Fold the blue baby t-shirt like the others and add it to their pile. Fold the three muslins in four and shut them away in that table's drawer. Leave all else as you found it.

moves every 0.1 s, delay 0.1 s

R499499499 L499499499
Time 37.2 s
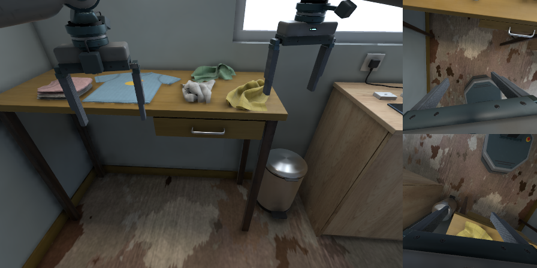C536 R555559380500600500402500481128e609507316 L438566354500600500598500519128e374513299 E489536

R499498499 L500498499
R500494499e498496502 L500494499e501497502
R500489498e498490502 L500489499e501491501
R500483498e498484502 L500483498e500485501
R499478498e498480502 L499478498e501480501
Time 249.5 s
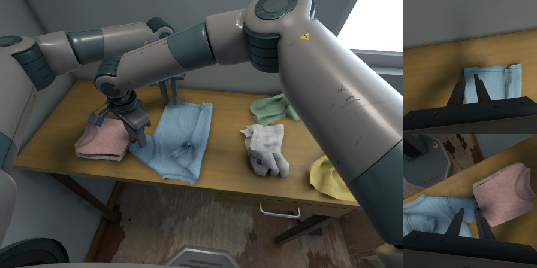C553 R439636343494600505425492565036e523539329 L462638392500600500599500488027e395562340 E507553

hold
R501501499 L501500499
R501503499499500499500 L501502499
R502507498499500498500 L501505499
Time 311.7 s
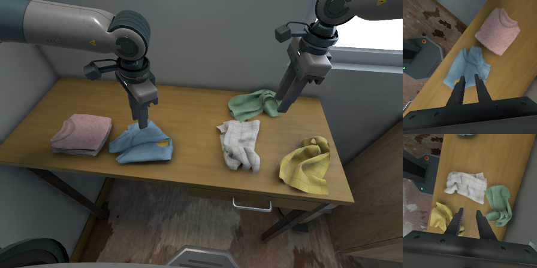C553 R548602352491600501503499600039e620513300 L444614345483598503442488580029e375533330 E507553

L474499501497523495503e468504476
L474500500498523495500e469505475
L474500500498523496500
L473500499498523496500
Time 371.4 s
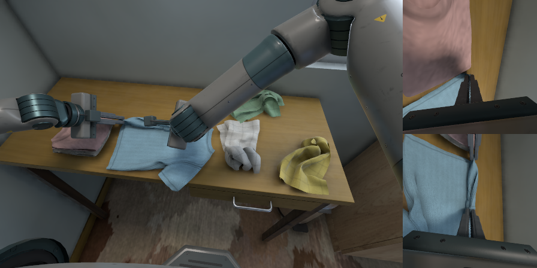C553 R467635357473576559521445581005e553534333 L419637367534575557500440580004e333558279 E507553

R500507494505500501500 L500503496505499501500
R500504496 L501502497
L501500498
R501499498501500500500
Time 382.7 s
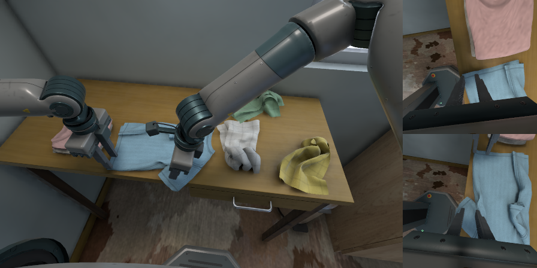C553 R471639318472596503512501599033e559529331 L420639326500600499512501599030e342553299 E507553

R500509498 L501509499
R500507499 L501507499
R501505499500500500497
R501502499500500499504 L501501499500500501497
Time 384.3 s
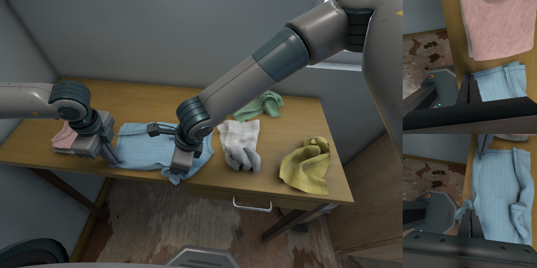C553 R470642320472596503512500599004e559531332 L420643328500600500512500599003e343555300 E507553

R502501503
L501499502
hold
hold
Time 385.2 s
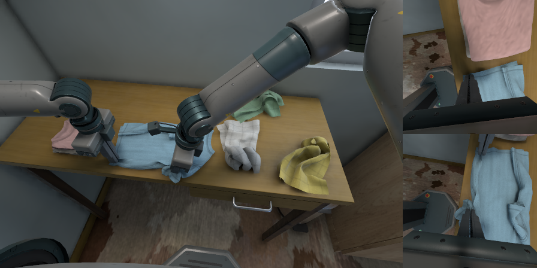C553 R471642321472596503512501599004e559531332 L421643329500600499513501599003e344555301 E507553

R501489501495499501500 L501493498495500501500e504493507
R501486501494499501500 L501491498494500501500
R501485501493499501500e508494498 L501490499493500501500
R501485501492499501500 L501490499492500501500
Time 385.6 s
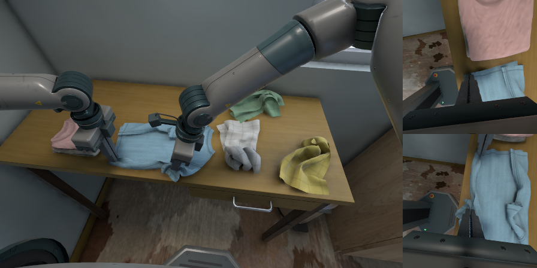C553 R471639321472596497511507599004e562530331 L421640329499600493512507599003e345553303 E507553

R501486502491499501500 L500491499491500501500
R501488503491499501500 L501492499491500501500
R501490504491498502500 L501493499491500501500
R502492506491498502500 L501494500491500501500
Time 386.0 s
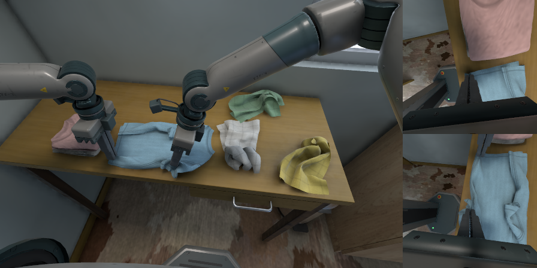C553 R471634322471595487510517598004e565530331 L421638329498598483512517598003e347551305 E507553

R502493507491499502500 L501495501491500502500
R501493509491499501500 L501495502491500502500
R501493510491499501500 L501495503491500501500
R501494512492499501500 L501495504491500501500
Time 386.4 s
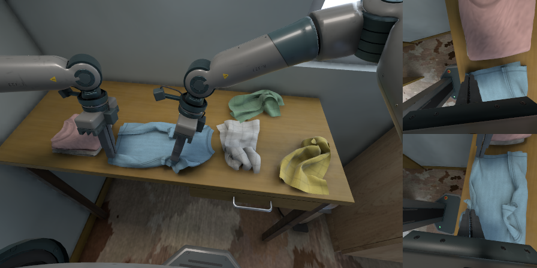C553 R471632325470592476508528596004e569536331 L420636330496596472512528595003e350551309 E507553

R501495512492499502500 L501496504491500501500
R501496513491499502500 L501497504491500502500
R501497512491498501500 L501497504491500502500
R501498512491498501500 L501498504491500502500
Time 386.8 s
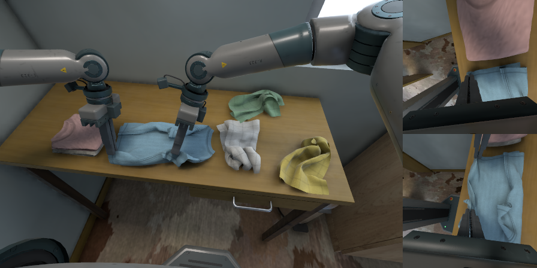C553 R471630330468589466506538592004e571542332 L421635332495592462511539592003e354551313 E507553

R501499511492499501500 L501499504492500501500
R501501511491499502500 L501500503492500501500
R502503511491499502500e490520502 L502500503492500501500
R502506512491499502500 L502501504491500501500
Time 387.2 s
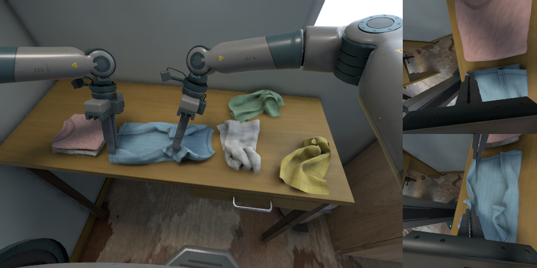C553 R471630334468584456504547588004e569549332 L421635333494588452511548587003e358552317 E507553

R502508512492499501500 L502502504491500501500
R501509511492499501500 L501503504491500501500
R501510510492499501500 L501504504492500501500e515504513
R502510510493499501500 L501504504493500501500
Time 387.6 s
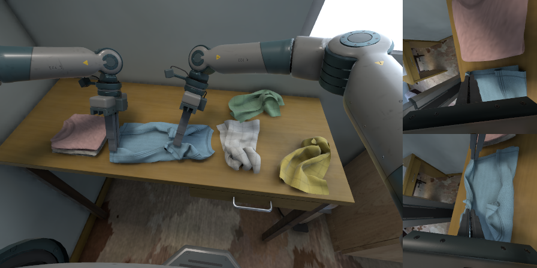C553 R472633339467578447502556583004e565556333 L421636335493582443510557581003e362554321 E507553

R502509508494499501500 L501503504494500501500
R501507506495499501500 L501502503495500501500
R501506504 L501502501496500501500
R501504503 L501501500
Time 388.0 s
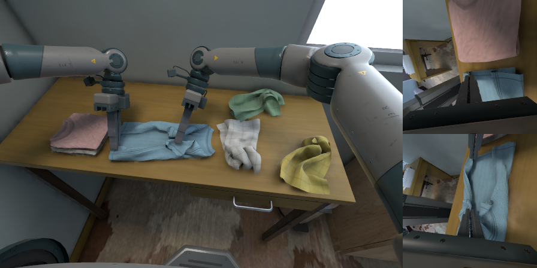C553 R472636342467574441500563578004e561561333 L421636336492577437510563577003e366554325 E507553

R501502500499500500500
R501500499
hold
hold
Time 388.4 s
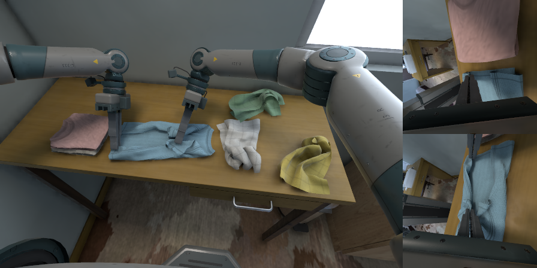C553 R472637342467573440500564577004e559563333 L421637337492576436509564576003e368555326 E507553

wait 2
L500497497500500500511
L500495494500500500525
L500494493
L500492494
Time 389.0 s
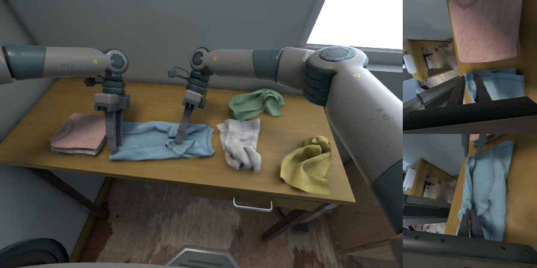C553 R472636342467573440500564577004e559563333 L421636336492576436509565576028e367555325 E507553

L501484502
L502476509501500500500
L502474509507500499500
L502477503514500498495
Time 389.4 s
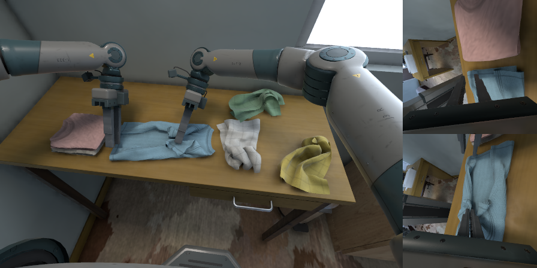C553 R472636342467573440500564577004e559563333 L421631337492577437509564576028e367553325 E507553

L500482496519500498500
L500486491522500498493
L500490489523500497500
L500493487523500497494
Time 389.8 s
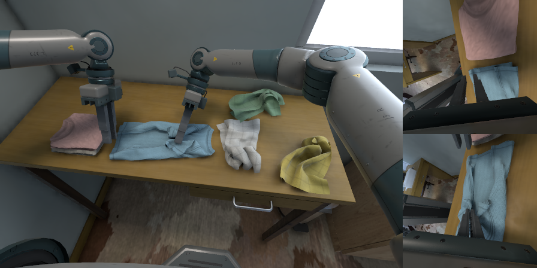C553 R472636342467573440500564577004e559563333 L421625336494589456511545589021e359547319 E507553

L499497484523500497500e470494466
L499500481523500497495e471497465
L498506476523500497500
L499510472523500497500
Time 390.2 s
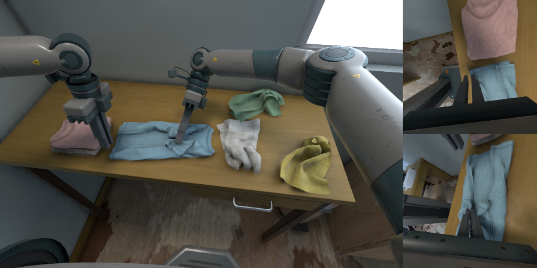C553 R472637343467573440500564577004e559564333 L420625331497598482512518598010e349545307 E507553

L499512472519500497500
L500510476515500497500
L500507485509500498500
L501503493504500499503
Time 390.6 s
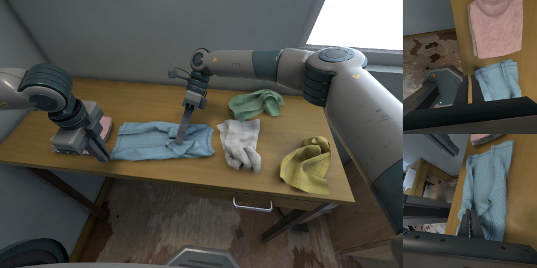C553 R472637343467573440500564577004e559564333 L420629323500600504512496599010e341548295 E507553

L501501497501500500503
L501499498500500500495
hold
hold
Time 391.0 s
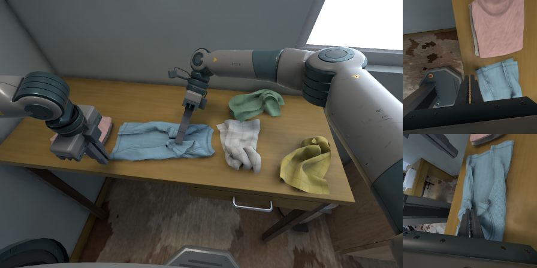C553 R472637343467573440500564577004e559564333 L420630322501600507512493599006e339549293 E507553

L501499499
hold
hold
hold
hold
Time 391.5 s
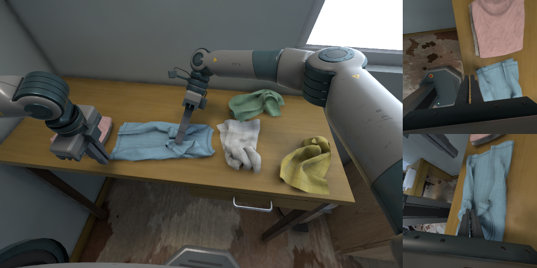C553 R472637343467573440500564577004e559564333 L420630322501600506512494599006e339549293 E507553

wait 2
L502507499
L502516500
L502522501
L502523502
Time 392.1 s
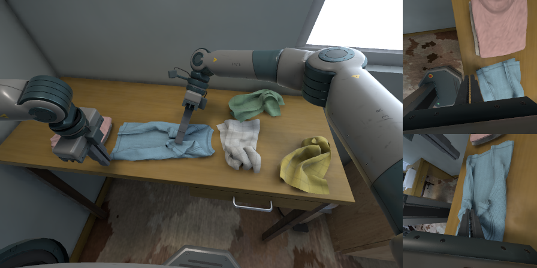C553 R472637343467573440500564577004e559564333 L420633322501600506512494599006e340550294 E507553

L502516503
L501508504
L502502508
L502500511
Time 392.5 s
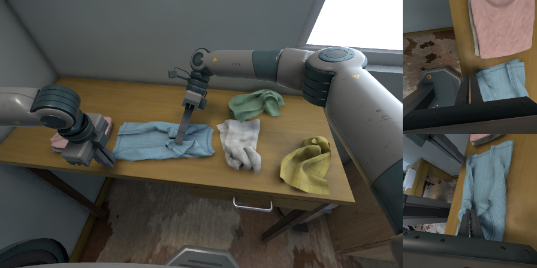C553 R472637343467573440500564577004e559564333 L420639323501600506512494599006e341553295 E507553

L502499513e506496509
L502499514
L502499515499500501500
L502499515498500501500
